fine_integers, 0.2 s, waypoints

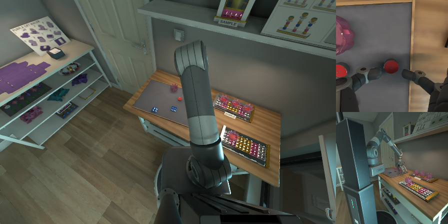R 598 -71 43, -2 -4 -100, -47 -88 5, 42, tips 0 -34 158, 30 125 157, 0 31 160, -30 124 157. Camera 8 157 824, 53 0 -85, 1 -100 0
59848,-7097,4341,30008,-7544,-158,4172,0,-3385,15801,3034,12452,15700,0,3117,15976,-3034,12448,15704

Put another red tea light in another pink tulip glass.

59810,-7106,2564,30006,-7544,-143,4173,0,-3390,15842,3034,12444,15709,0,3129,15967,-3034,12436,15713
